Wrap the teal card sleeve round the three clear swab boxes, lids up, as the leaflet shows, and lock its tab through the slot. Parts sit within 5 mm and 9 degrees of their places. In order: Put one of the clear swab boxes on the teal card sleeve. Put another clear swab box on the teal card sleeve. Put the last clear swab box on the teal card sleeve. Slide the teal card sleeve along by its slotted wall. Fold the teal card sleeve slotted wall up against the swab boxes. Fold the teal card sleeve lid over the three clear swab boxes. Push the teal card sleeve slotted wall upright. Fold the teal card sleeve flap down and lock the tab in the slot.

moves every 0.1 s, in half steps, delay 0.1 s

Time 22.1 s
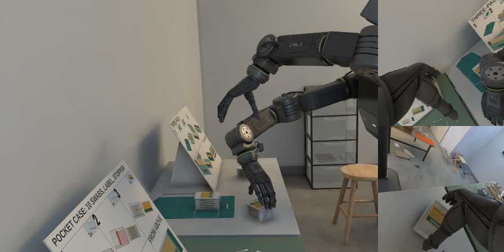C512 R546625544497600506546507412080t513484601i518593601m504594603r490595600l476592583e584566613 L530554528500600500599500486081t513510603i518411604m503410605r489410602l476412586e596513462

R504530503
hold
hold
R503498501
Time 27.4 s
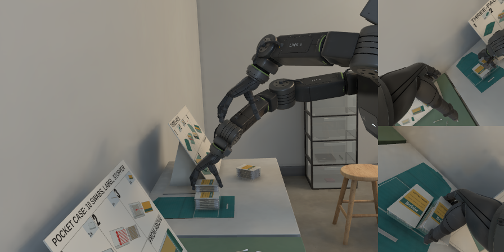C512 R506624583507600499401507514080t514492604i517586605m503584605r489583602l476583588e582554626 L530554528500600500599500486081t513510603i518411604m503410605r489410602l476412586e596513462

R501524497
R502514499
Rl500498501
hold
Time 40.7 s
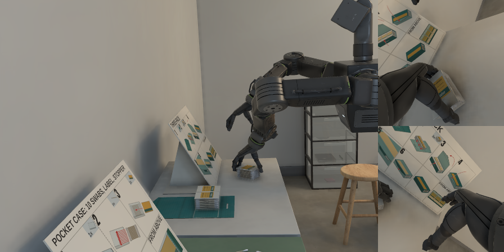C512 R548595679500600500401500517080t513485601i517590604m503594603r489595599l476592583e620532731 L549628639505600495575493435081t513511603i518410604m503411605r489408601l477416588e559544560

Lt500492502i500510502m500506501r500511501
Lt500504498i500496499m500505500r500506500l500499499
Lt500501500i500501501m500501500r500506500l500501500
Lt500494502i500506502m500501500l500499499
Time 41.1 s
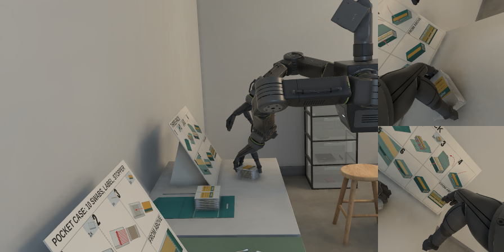C512 R548595679500600500401500517080t513485601i517590604m503594603r489595599l476592583e620532731 L549628639505600495575493435081t513512602i518412604m503418605r489418602l477418589e559544560

Lt500485503i500511502m500503500l499494497
Lt500481504i500508501r500501500l500502502
Li500507501m500503500l500494497
Lt501483503i500507501r500502501l500496498
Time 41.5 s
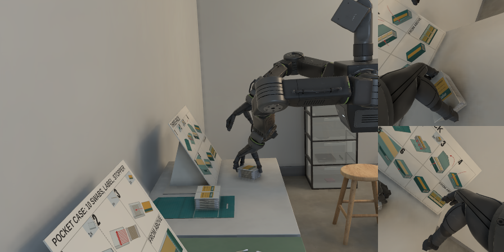C512 R548595679500600500401500517080t513485601i517591604m503594603r489595599l476592583e620532731 L549628639505600495575493435081t513512602i518415605m503420605r489420602l477416588e559544560

Lm500501500l500496498
hold
L501500497
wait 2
L501472497t499485503m500502500r500501500
L497444490500498500500
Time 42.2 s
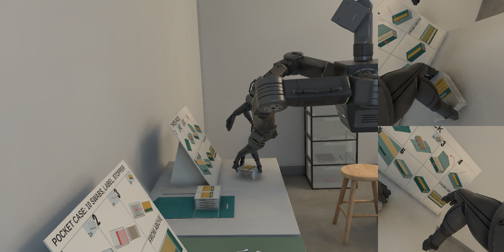C512 R548595679500600500401500517080t513485601i517591603m503594603r489595599l476592583e620532731 L549628638505600495575493435081t514510603i518414605m503419605r490420602l477412586e559544560

L479428459500492500500
L460434421500484500500e510448426
L442454388500478500500e515462401
L430474370500474500500e521472391
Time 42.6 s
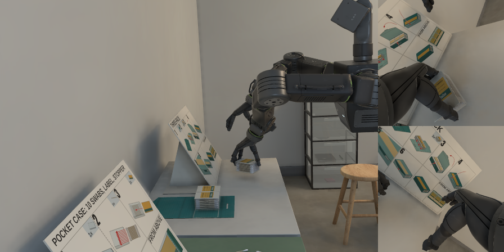C512 R548595679500600500401500517080t513485601i517591603m503594603r489595599l476592583e619532731 L545618631505600496579493439081t512511603i518414605m503419605r489420602l477412586e561536549

L424486362500472500500e528482390
L423490360500472500500t501483503l500501500
L423490360500472500500e537508396
Ri500503498 L425492361500470500500i499508501l500499500e540516402
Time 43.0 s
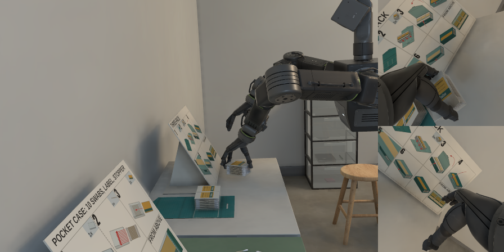C512 R548595679500600500401500517080t513485601i517591603m503594603r489595599l476592583e619532731 L533615609506600497587493452081t513511603i518414605m503419605r489420602l477413586e566534531

L425492359500470500500i499508501l500497498e544518409
L425492359498470501500e543522420
L425492359498472501500
L425490361498472501500
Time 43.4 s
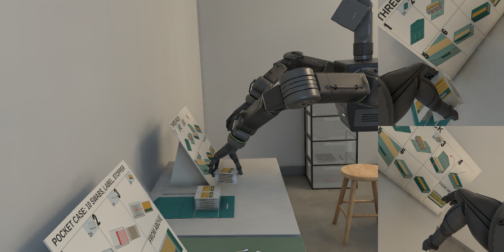C512 R548595679500600500401500517080t513485601i517591603m503594603r489595599l476592583e619532731 L520614586507600499594493467081t513510603i517414605m503419605r489420602l477411584e574538516

L426490362500472500500
L429490368500472500500
L439492387498476501500e517498480
L454492413498482501500
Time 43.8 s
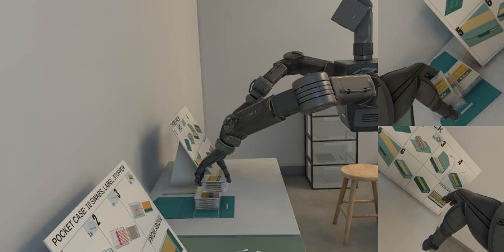C512 R548595679500600500401500517080t513485601i517591603m503594603r489595599l476592583e619532731 L508613563507600500598493482081t513510603i517414605m503419605r489420602l477410584e579539510

L471494447
hold
hold
L502498499
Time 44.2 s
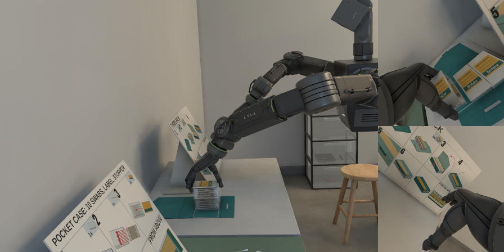C512 R548595679500600500401500517080t513485601i517591603m503594603r489595599l476592583e619531731 L503613554507600500599493488081t513510603i517414605m503419605r489420602l477410584e579539509

hold
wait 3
L504498503t499483503i500507501
hold
hold
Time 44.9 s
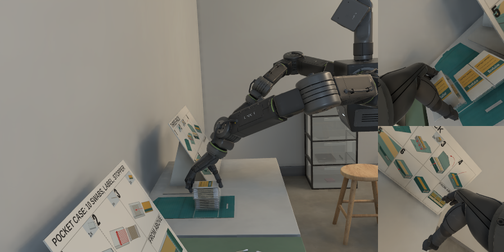C512 R548595679500600500401500517080t513485601i517592603m503594603r489595599l476592583e619531731 L503613554507600499599493488081t513510603i517413605m503419605r489419602l477410584e579539509

hold
hold
L499520503
L498542505500502500500
L498558505
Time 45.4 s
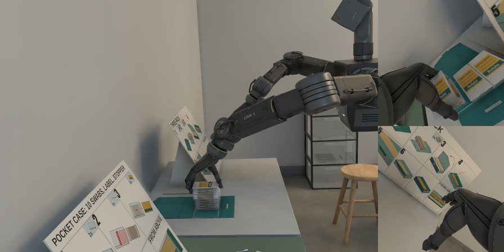C512 R548595679500600500401500517080t513485601i517592603m503594603r489595599l476592583e619531731 L503615555507600499599493488081t513510603i517413605m503419605r489419602l477410584e578540510

L499558503
L501550502e489534510
L504540503e491530509
L504530504e496526506
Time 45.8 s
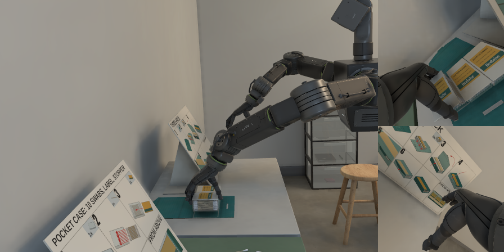C512 R548595679500600500401500517080t513485601i517592603m503594603r489595599l476592583e619532731 L503624555507600499599493487081t513510603i517413605m503419605r489419602l477410584e577545512

L503522505
L502514504
hold
hold
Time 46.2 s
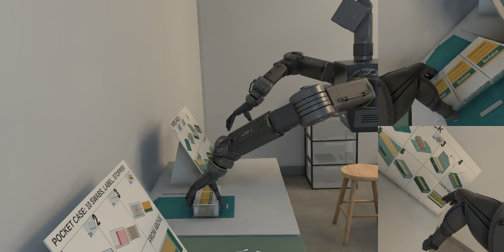C512 R548595679500600500401500517080t513485601i517592603m503594603r489595599l476592583e620532731 L503628556507600499599493487081t513510603i517413605m503419605r489419602l477410584e576547512

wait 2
Lt500491502i500503501m500501500r500501500
Lt501500500i500499500m500501500r500501500
Lt500501500m500499500r500499500l500499499
Lt500502500i500499500m500498500r500498500l500498499
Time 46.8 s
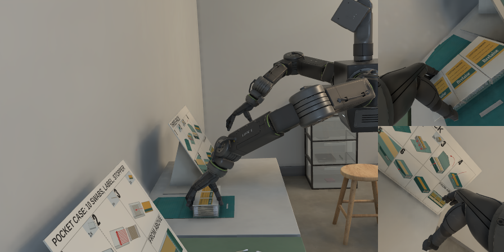C512 R548595679500600500401500517080t513485601i517593603m503594603r489595599l476592583e620532731 L503628556507600499599493487081t513511603i518412605m503418605r489419602l477410584e576547512

Lt500501500i500498499m500497500r500497500l500497498
Lt500501500i500497499m500497500r500497500l500497498
Lt500506497i500491496m500489498r500489498l500493494
Lt500504498i500494497r500489498l500494495
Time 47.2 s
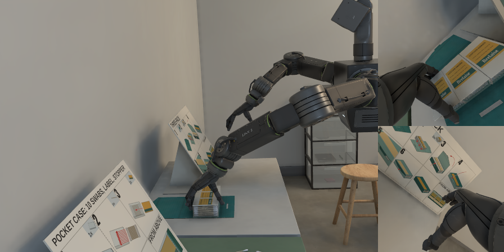C512 R548595679500600500401500517080t513485601i517593603m503594603r489595599l476592583e619532731 L503628556507600499599493487081t513514602i518409603m503415605r489415602l477407582e576547512

Lt500501499i500498498m500493498r500492498l500497498
Lt500498500i500500499l500501501
Ll500503503
Lt500499500l500504503
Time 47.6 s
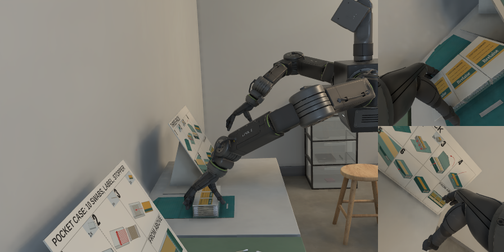C512 R548595679500600500401500517080t513485601i517593603m503594603r489595599l476592583e619532731 L503628556507600499599493487081t513516601i517408603m503406603r489405600l477403579e576547512

Ll500504503
Ll500503502
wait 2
L503482501
L502452499
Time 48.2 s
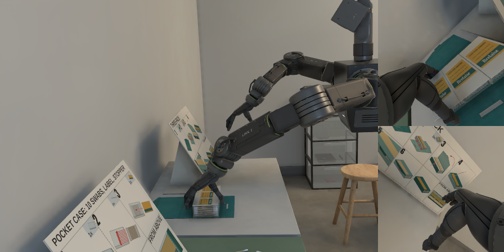C512 R548595679500600500401500517080t513485601i517593603m503594603r489595599l476592583e619532731 L503628556507600499599493487081t513516601i517409603m503406603r489405600l477408582e576547512

L502414499
L502378499
L503368501e520450481
L503382501e514454488
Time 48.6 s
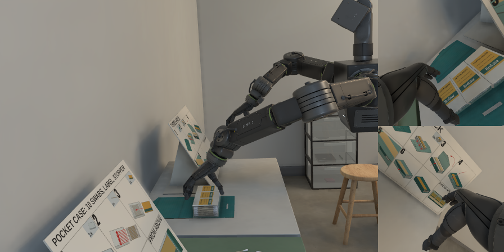C512 R548595679500600500401500517080t513485601i517593603m503594603r489595599l476592583e619532731 L503614556507600500599493488081t513516601i517409603m503406603r489405600l477408582e580541509

L503416501e507464496
L503452501
hold
hold
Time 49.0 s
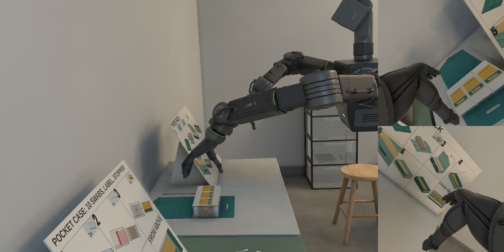C512 R548595679500600500401500517080t513485601i517593603m503594603r489595599l476592583e619532731 L503600556507600499599493487081t513516601i517409603m503406603r489405600l477408582e581536508

hold
hold
L503500501
L504502504
L508508512504502498500e496512502
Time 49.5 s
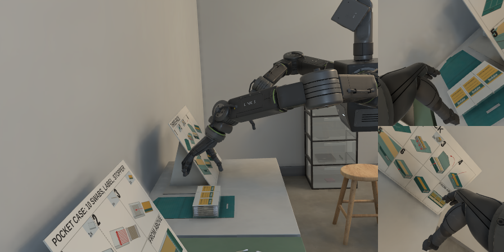C512 R548595679500600500401500517080t513485601i517593603m503594603r489595599l476592583e619532731 L503600556507600499599493487081t513516601i517409603m503406603r489405600l477408582e581536508

L514514520505504497500e497524499
L521520528509506496500e500536496
L529526535513506494500e500540496
L533530539514506493500e503548492
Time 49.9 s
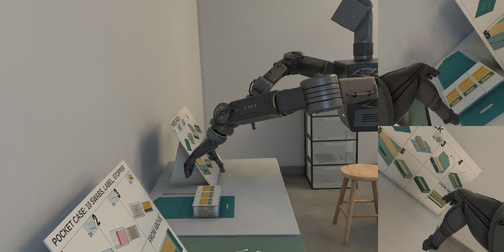C512 R548595679500600500401500517080t513485601i517593603m503594603r489595599l476592583e619532731 L505603560509599503598491484081t513516601i517409603m503406603r489405600l477408582e581541507

Re497502499 L538532539519504493500e508558489
L542532535519504493500e513566489
L546530529521502492500e520572486
L546528520521500492500e529570481
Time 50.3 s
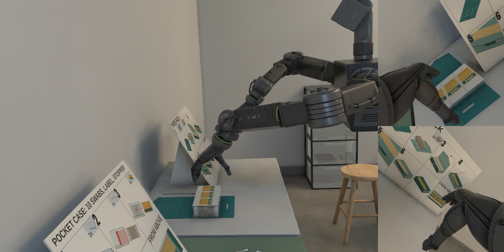C512 R548595679500600500401500517080t513485601i517593603m503594603r489595599l476592583e619531731 L512609567514598513597489481081t513516601i517409603m503406603r489405600l477408582e583551505

L547524508521498494500e538568477
L545518495518496495500e546568475
L546514479517494498500e554564473
L543508465513490498500e563556469
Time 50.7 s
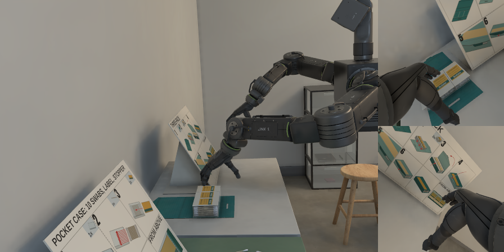C512 R548595679500600500401500517080t513485601i517593603m503594603r489595599l476592583e619532731 L519612567516596524598488481081t513516601i517409603m503406603r489405600l477408582e590562501

L542506450509488500500e567548469
L540502437503486501500e569536468
L541500426498484501500e571528469
L539494418495484503500e571518469
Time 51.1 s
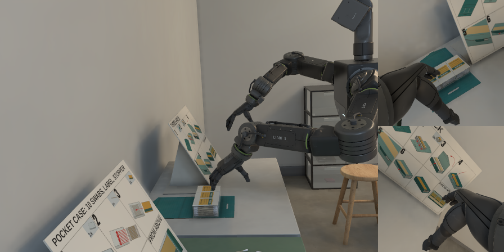C512 R548595679500600500401500517080t513485601i517593603m503594603r489595599l476592583e619532731 L526613558514595528599489488081t513516601i517409603m503406603r489405600l477408582e602568495

L540490415490484503500e571506469
L537484414487486504500e566496471
L537478419482486505500e559488475
L534474425479488504500e552486478
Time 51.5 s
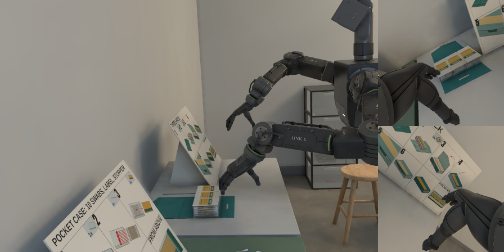C512 R548595679500600500401500517080t513485601i517593603m503594603r489595599l476592583e619532731 L532611544509597523600491498081t513516601i517409603m503406603r489405600l477408582e614568490

L531470433478492505500e545484482
L529470441478494505500
L526470449478496505500
L523472457479496504500e523472488
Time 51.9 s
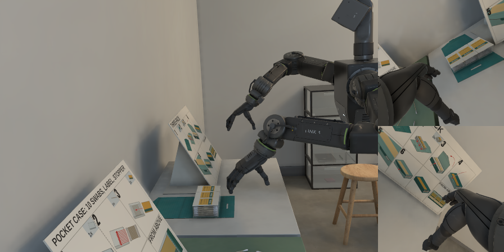C512 R548595679500600500401500517080t513485601i517593603m503594603r489595599l476592583e619532731 L536606533505599512600494503081t513516601i517409603m503406603r489405600l477408582e621565487

L521472465481498503500e517470489
L518474473483498502500e511466490
L514478479486500503500e509468491
L511482486487500502500
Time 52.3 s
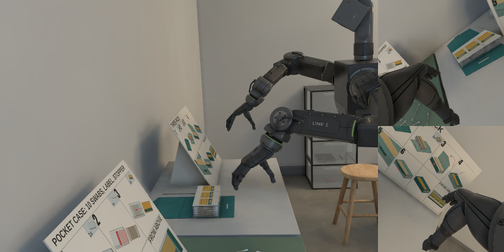C512 R548595679500600500401500517080t513485601i517593603m503594603r489595599l476592583e619532731 L539602528504600502600496505081t513516601i517409603m503406603r489405600l477408582e624561486

L509486491
L504490496494500501500
L504494498
hold
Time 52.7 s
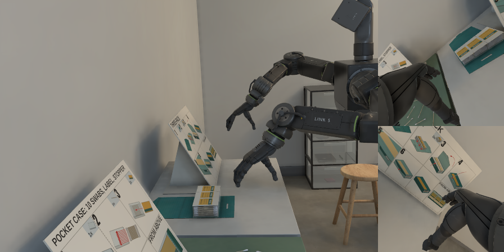C512 R548595679500600500401500517080t513485601i517593603m503594603r489595599l476592583e619532731 L540600526503600498600497505081t513516601i517409603m503406603r489405600l477408582e624559485

hold
R500506473500494500500 L513522491498492501500e512510501
R500514442500486500500 L525550483497484504500e526526503
R497524401500478500500 L539586471494472505500
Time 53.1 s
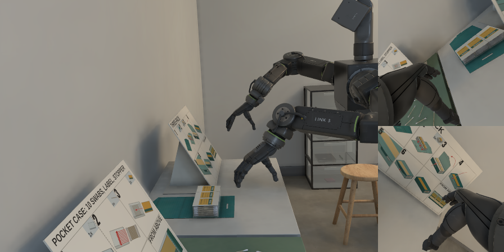C512 R547596676500600500401500514080t513485601i517593603m503594603r489595599l476592583e617532730 L541603525503600497600498508081t513516601i517409603m503406603r489405600l477408582e626561485

R494530373500472500500e412502441 L547604465493466508500
R493534353500468500500e403502428 L546600466493466508500
R493536349498466501500e401510415 L538580474495472507500
R494536346498464501500e407514408 L524548486496484504500
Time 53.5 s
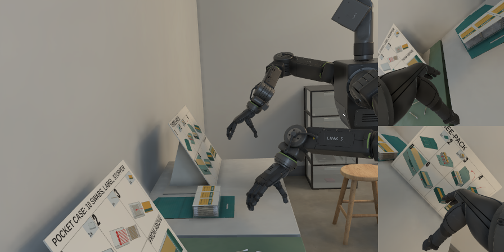C512 R546601654500600501400500498080t513485601i517593603m503594603r489595599l476592583e602532718 L547619520499600494596503526081t513516601i517409603m503406603r489405600l477408582e634570487

R494534346498464501500 L513522496496492502500
R494536346498464501500
R494536346498466501500e426532394
R494536346498466501500e434532387
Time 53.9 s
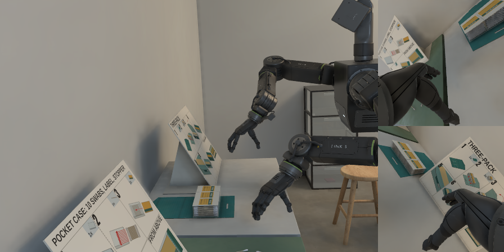C512 R545607628500600501403501478080t513485601i517593603m503594603r489595599l476592583e588536702 L549622519499600492595504530081t513516601i517409603m503406603r489405600l477408582e635572488

R493534347498466501500e443532383
R493536349498466501500e453536380 L503498501
R493534349498464501500e463538378
R493534349498464501500e472538373
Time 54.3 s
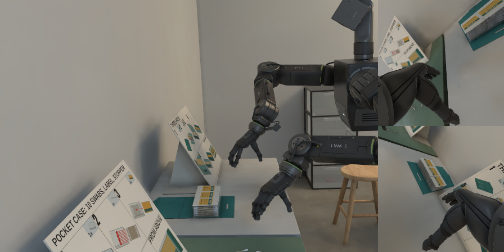C512 R544613603501600501409501459080t513485601i517593603m503594603r489595599l476592583e579541681 L549622519499600492595504530081t513516601i517409603m503406603r489405600l477408582e635571488

R493532353496466502500e483562386
R495526375497472504500e493572405
R497520405497480504500e501572435
R499512445499488503500
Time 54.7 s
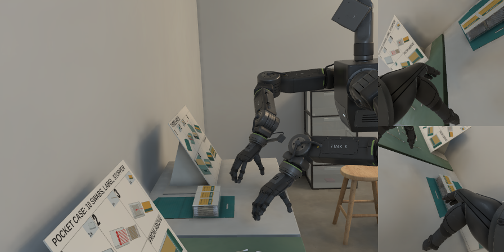C512 R543618581501600501417501444080t513485601i517593603m503594603r489595599l476592583e577551665 L549622519499600492595504530081t513516601i517409603m503406603r489405600l477408582e635571488

hold
R500502496498498501500
hold
hold
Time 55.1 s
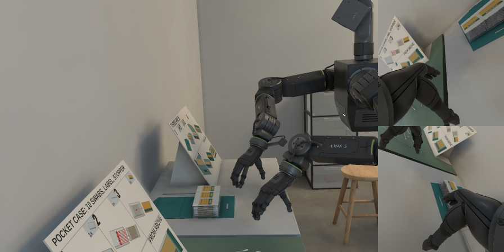C512 R543619577500600500419500442080t513485601i517593603m503594603r489595599l476592583e578554662 L549622519499600492595504530081t513516601i517409603m503406603r489405600l477408582e635571488

hold
hold
hold
R502498504
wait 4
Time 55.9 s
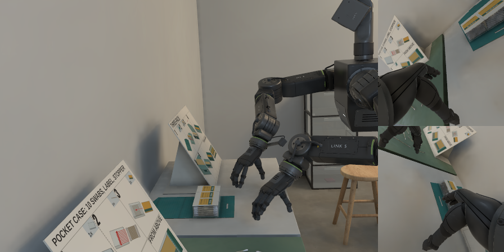C512 R543619578500600500419500442080t513485601i517593603m503594603r489595599l476592583e578554663 L549622519499600492595504530081t513516601i517409603m503406603r489405600l477408582e635571488

Rt514510503i501504498m500503499
Rt539532500i503516491m500512497r500506498l499502499
Rt550559486i504523484m500522493r498513494l497503497
Rt533576469i504521483m500525489r497518491l493508493
Rt498572463m500520488r497516489l492511489
